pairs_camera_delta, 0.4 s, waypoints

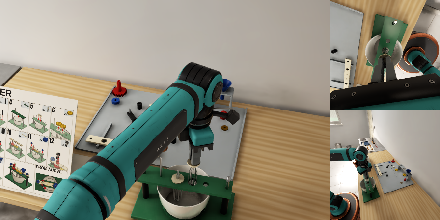R 74 120 1033, -1 78 63, 26 61 -75, 7. Base. Camera 1801, 0 -78 -62

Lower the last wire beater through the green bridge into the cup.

position x=+0 y=+37 z=+29 grip=-7 | base forward=+0 left=+0 turn_left=+0.0
